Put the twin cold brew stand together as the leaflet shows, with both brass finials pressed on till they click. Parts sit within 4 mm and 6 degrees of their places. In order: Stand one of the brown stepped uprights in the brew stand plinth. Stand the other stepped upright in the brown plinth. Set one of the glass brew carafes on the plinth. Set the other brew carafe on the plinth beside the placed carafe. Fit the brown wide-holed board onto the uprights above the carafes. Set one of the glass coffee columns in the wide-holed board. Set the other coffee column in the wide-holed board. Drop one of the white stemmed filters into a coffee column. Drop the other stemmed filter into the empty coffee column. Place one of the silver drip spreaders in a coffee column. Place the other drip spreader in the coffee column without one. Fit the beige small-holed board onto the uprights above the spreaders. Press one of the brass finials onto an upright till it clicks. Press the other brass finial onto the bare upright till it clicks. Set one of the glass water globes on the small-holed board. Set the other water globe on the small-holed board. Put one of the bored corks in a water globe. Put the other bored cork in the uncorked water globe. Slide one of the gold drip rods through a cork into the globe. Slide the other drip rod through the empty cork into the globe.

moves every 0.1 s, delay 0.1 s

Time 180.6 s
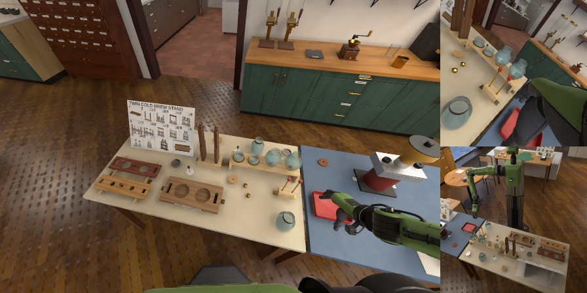C550 R604663305500600500496500600096t515488623i521606624m504606625r487607622e627560236 E498550

hold
E490501
E465503
E436505
E417507
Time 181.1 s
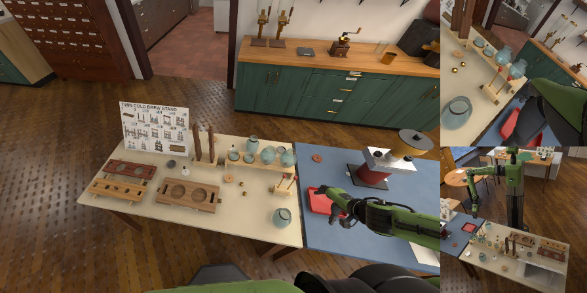C551 R595663316500600500485500599096t515488623i521606624m504606625r487607622e626560250 E492551

E419507
E443505
hold
hold
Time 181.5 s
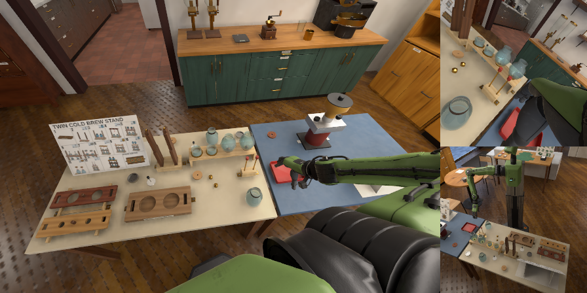C552 R567663339500600500458500591096t515488623i521606624m504606625r487607622e614560284 E476552

hold
hold
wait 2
R500498500499505500500t500503501i500497501m500497500r500497500
R501497500499509499500t500511501i500489501m500488500r500488500
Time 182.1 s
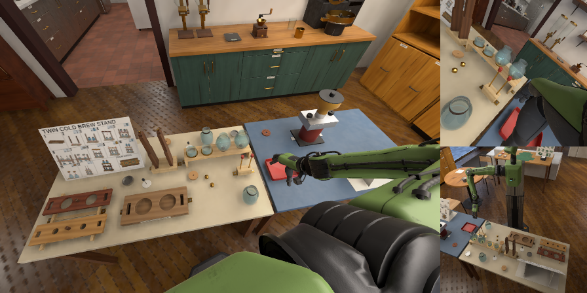C552 R566662340500600500459500591096t515488623i521605624m504606625r487606622e613559287 E475552

R503498499502509496500t500512501i500489501m500488500r500488500
R505500498506506493500t500512500i500488500m500488500r500489500
R504504498508499493500t500511500i500489500m500488500r500488500
R501508498509491493500t500512500i500489500m500488500r500488500
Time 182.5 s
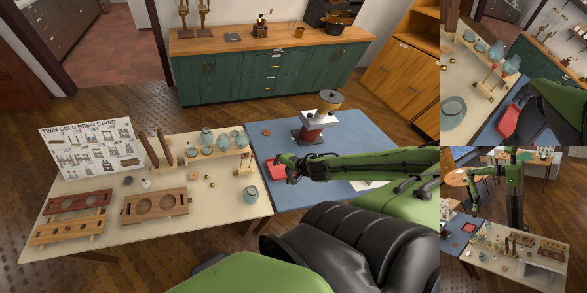C552 R568662339507600504467498595075t515502624i521591626m504592625r488593622e615565280 E475552

R496510499509487493500t500513500i500489500m500488500r500488500
R492511500509486493500t500511500i500489500m500488500r500488500
R488512501509486493500t500502500i500498500m500499500r500495500
R486512501509486493500t501517497i500490498m500495498r500495500
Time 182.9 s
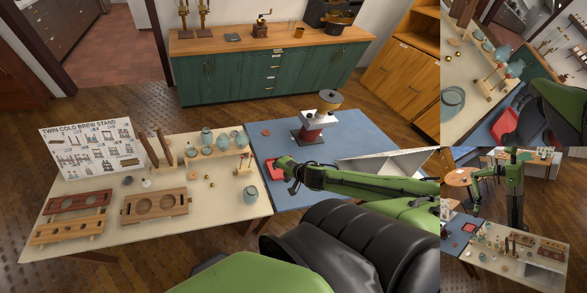C552 R566666340514597519450491586046t515516624i521577626m504577625r488577622e614581266 E475552

R482511502510485493500t500503500i500496500m500497500
R480511504511485493500t500499500i500499500m500498500
R476510506512486493500t501512498i500492499m500495500
R473509506512486492500t500499500i500501500m500499500
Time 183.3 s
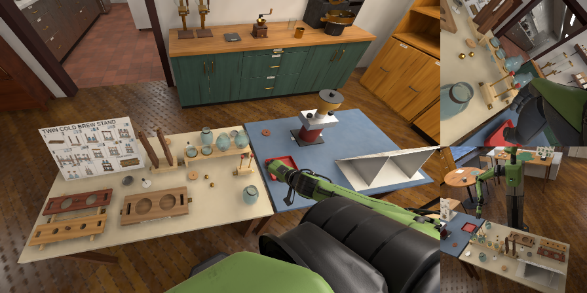C552 R559671342518591537432484572039t515520624i521574625m504575625r488574622e606598256 E475552

R470507507513487492500i500501500
R468506508514487492500
R466504509515487492500
R463501509515488491500
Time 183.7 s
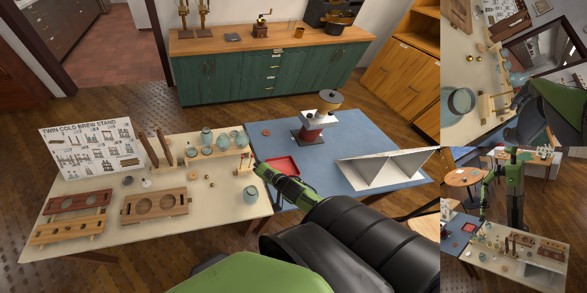C552 R546674346519580557418481554037t515521624i521573625m504573625r488574622e593614249 E475552

R461498510516490491500
R459495510517490491500
R460493510516491491500
R462492509515493491500
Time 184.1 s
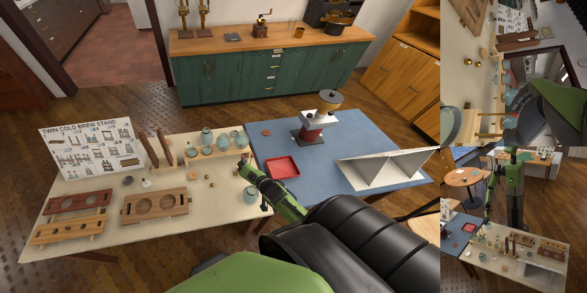C552 R529672351519561577409481537038t515521624i521573625m504573625r488574622e575625245 E475552

R470492507512495493500
R479493504509497495500
R490496502
hold
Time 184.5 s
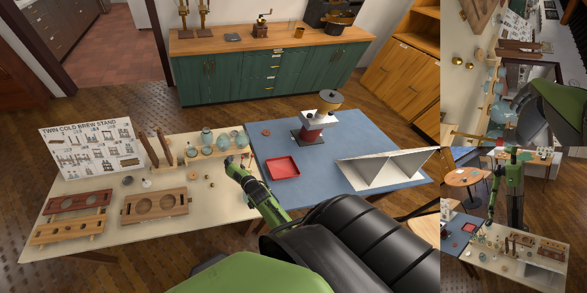C552 R518668354519546587405484529038t515521624i521573625m504573625r488574622e565630244 E475552

R501500499500500500500
hold
hold
Rt500496501i500505501m500502500r500499499
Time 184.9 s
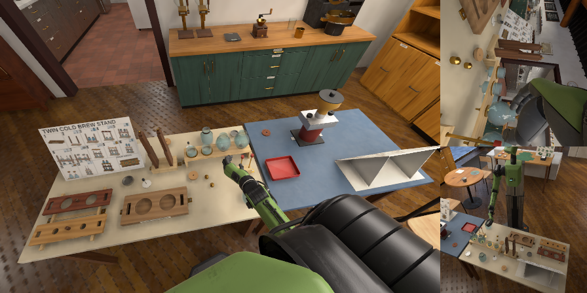C552 R517668354518546587405484528038t515521624i521573625m504573625r488574622e565630244 E475552

Rt500486502i501514502m500510502r500487493
Rt500476501i502526501m501522502r502470476
Rt500473498i502525498m502528500r502468456
Rt500480497i502517497m502523498r503482458
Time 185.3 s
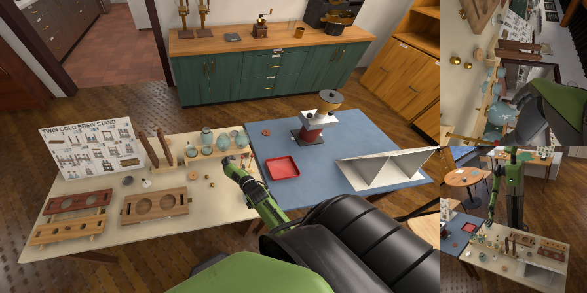C552 R517668354518546587405484528083t515498625i523599626m505594627r489544596e565630244 E475552

Rr501496471
Rr500500490
Rm500501500r500500495
Rr500500497 B500500501
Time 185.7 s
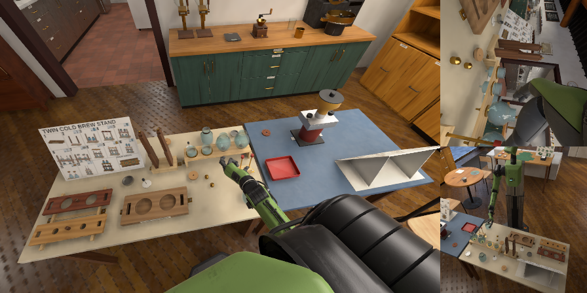C552 R517668354518546587405484528096t515488623i524605624m506607625r490540569e565630244 E475552

B503500509
B509500523
B515501540
R497501502 B521501554
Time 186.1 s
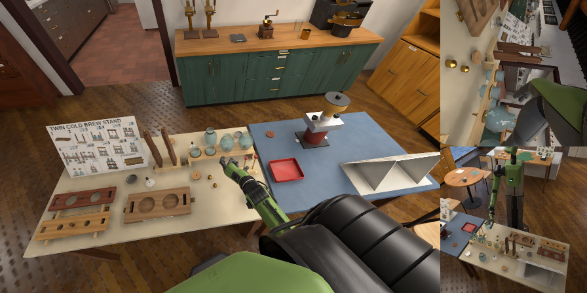C552 R517668354518546587405484528096t515488623i524605624m506607625r490540566e564630245 E475552

B525501564
B527502569
B526502572
B525502567
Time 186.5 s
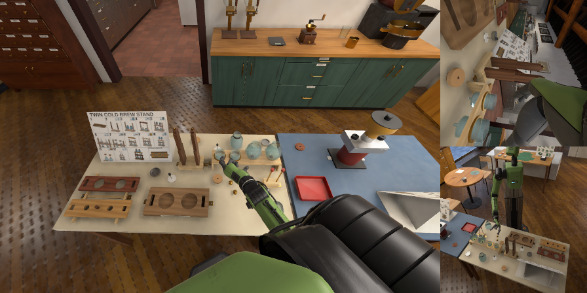C552 R517668354518546587405484528096t515488623i524605624m506607625r490540566e565630243 E475552

B523501558
B519501546
B512501533
R501499499 B506500516
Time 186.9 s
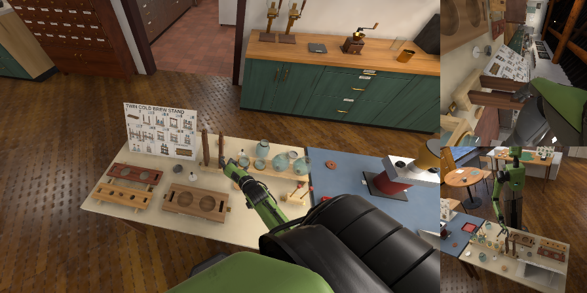C552 R517668354519546587405485529096t515488623i524605624m506607625r490540566e565630243 E475552

R503499498
hold
R501500499
hold
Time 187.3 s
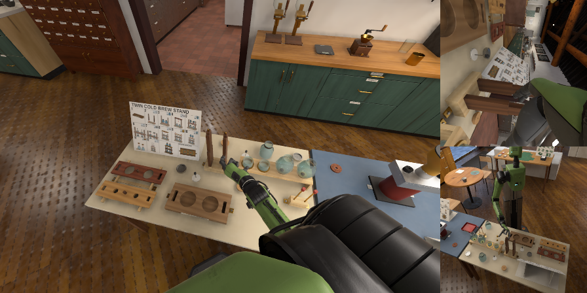C552 R517668354518546587405484528096t515488623i524605624m506607625r490540566e565630244 E475552

hold
hold
hold
R495503503504499497500t500506501i500493501m500493500
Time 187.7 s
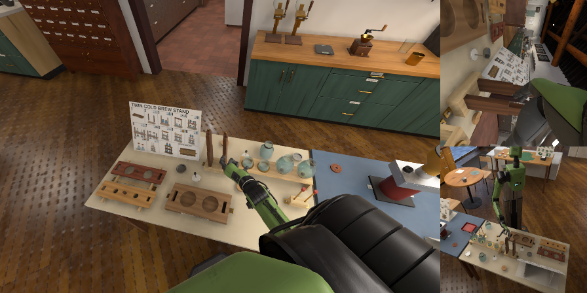C552 R517668354518546587405484528096t515488623i524605624m506607625r490540566e565630244 E475552

R489507506508498494500t500512501i500488501m500488500
R481511509513497491500t500512501i500487500m500488500
R476513510517496489500t500513500i500489500m500488500
R473516508518497488500t500513500i500489500m500488500
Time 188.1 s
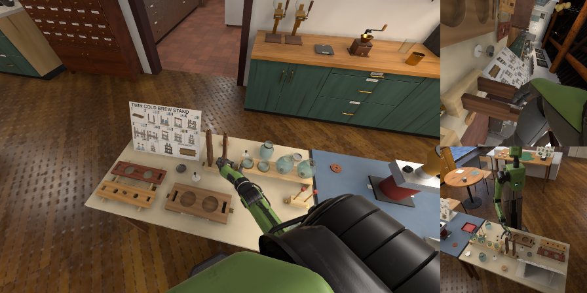C552 R510672358519528594403491522075t515501624i524590625m506593625r490540566e555633246 E475552

R473517505517498488500t500513500i500488500m500488500
R480516501512499492500t500513500i500489500m500488500
R489514499506500495500t500506500i500494500
R496509499502500498500t501510499i500495499m500495499r500501499
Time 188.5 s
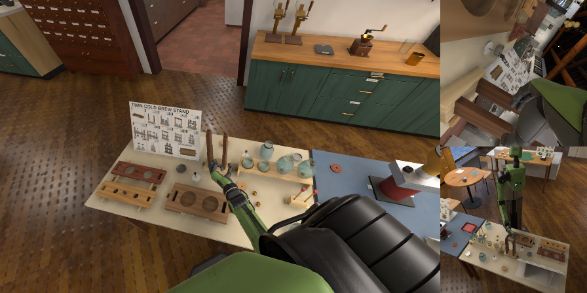C552 R502678359520508598402500520046t515516624i524577626m506578625r490540566e543634250 E475552

Rt500501500i500497500m500497500r500501500
Rt500503500i500497500m500496500
Rt501512498i499493499m500493499r500500499
R501500502t500501500i500499500m500498500r500499500
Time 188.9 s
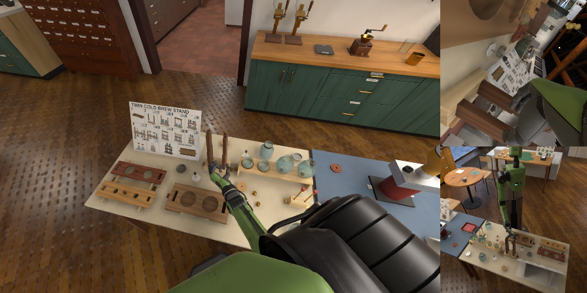C552 R502678359520507598402500520036t515522624i523573625m506573625r490541566e542634250 E475552

R504501510t501511498i500494499m500494499r500500499
R507503519t499494501i501503501m500502501r500500501
R508505525
R508506527500501500500
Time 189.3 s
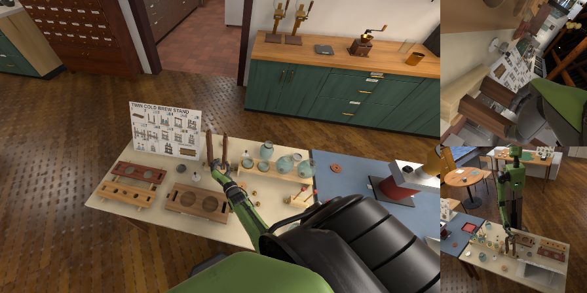C552 R504680365520507598402500520034t515523624i524572625m506572625r490540566e542634257 E475552

R506505522i500501500
R504503515
R502502507
R500500503
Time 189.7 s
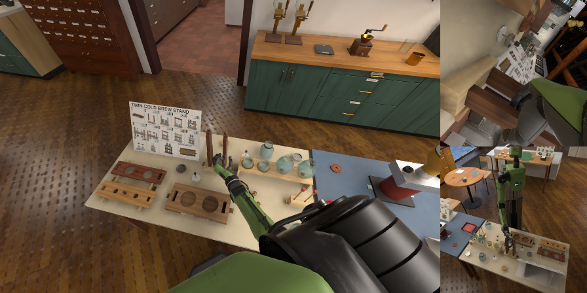C552 R506681372521507597402500521038t515520624i524573625m506573625r490540566e541633265 E475552

hold
hold
Rt501508500i497494500m498493500
Rt501511501i498495501m498494501
Rt501512501i498495501m498494501
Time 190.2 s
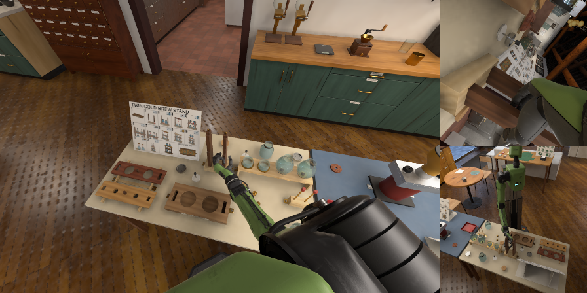C552 R506681373521507597402500521025t516528625i522569626m504568626r490540566e541633265 E475552

R500500500500500500500t501513500i500495501m500493500
Rt501511499i499494500m500494499
Ri499492499
Rt501511497i499493499m500495498
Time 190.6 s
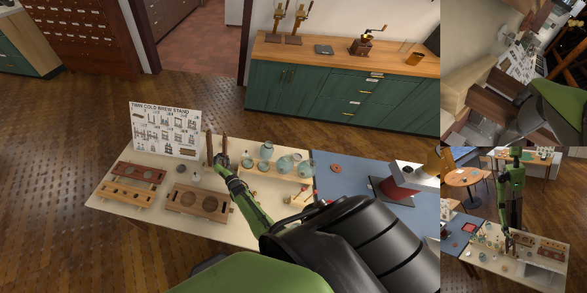C552 R506681373521507597402500521013t516536625i521564627m504564626r490540566e541633265 E475552

Rt501515495i500490498m500492497
Rt501517494m501490496
Rt501519494m501489496
Rt500521493m501489495
Rt500522492
R500499500
R500495500
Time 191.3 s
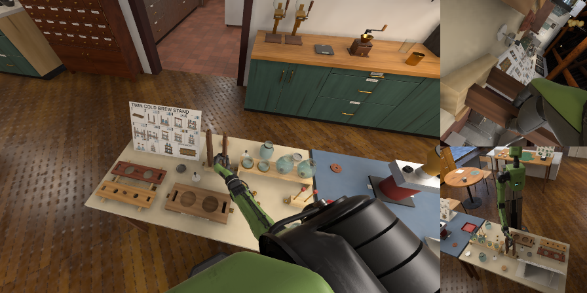C552 R506681373521507597402500521011t516537625i522563627m504563626r490540566e541633265 E475552

R500489500
R500486500500500500500
R500485499
R500485500
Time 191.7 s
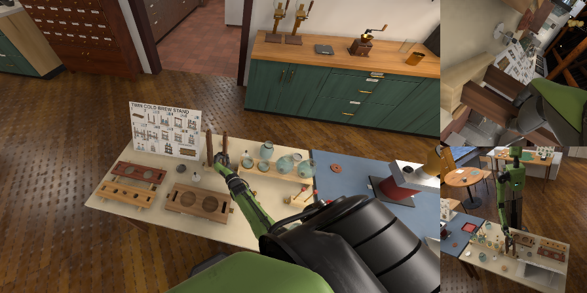C552 R506677373521508597402500521011t516537625i522563627m505563626r490540566e544634262 E475552

R500485500500500500500
R500484501
R500485500
R500490500
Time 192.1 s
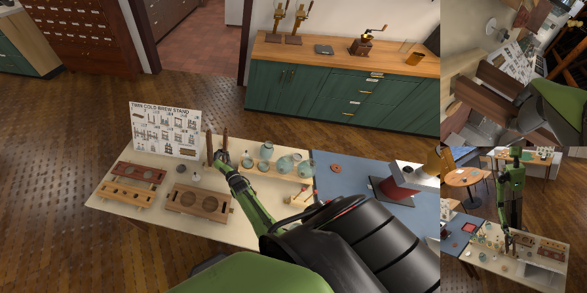C552 R506671373521508598402500521011t516537625i522563627m505563626r490540566e546634259 E475552

R500496500500500500500
hold
hold
R500489501
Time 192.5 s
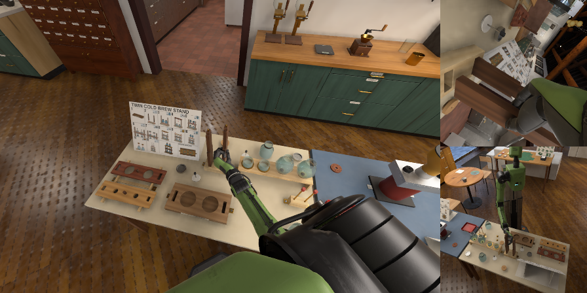C552 R506669373521508598402500521011t516537625i522563627m505563626r490540566e546634259 E475552

R500477502
R500463504
R500454504
R500446503500499501500
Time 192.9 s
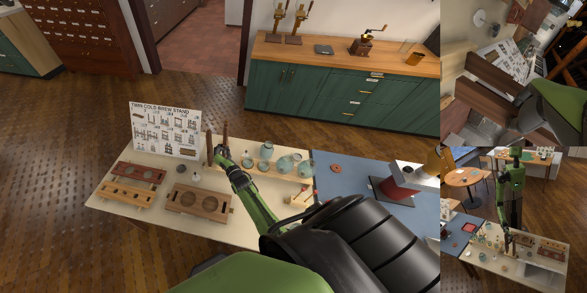C552 R506658374520508598402500520011t516537625i522563627m505563626r490540566e550633258 E475552

R500444501
R500446498
R499452497
R499463497
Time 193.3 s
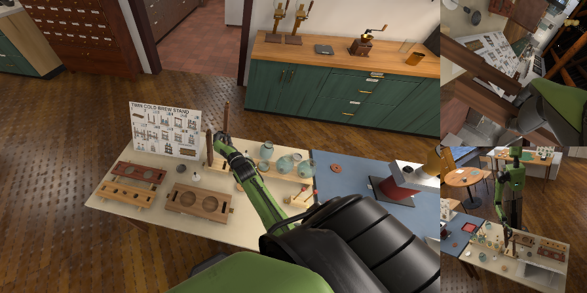C552 R506636374519509598402500519011t516537625i522563627m505563626r490540566e556632258 E475552

R499474497501500500500
R500487498
R500496500
hold
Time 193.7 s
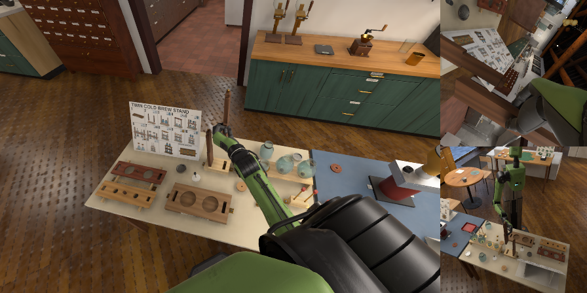C552 R506627372519508598402500519011t516537625i522563627m505563626r490540566e557632259 E475552

hold
R499499500
B500500496
B500500488
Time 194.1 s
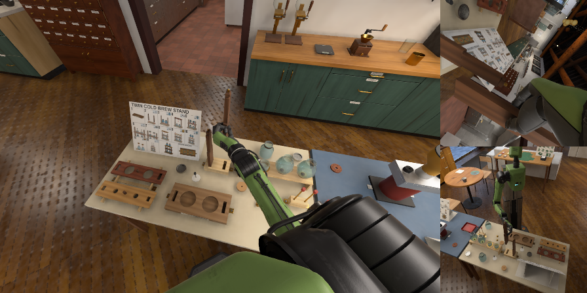C552 R506627373519508598402500519011t516537625i522563627m505563626r490540566e557632259 E475552

B500500478
R501500499 B500500470
B500500462
R501500500 B500500454
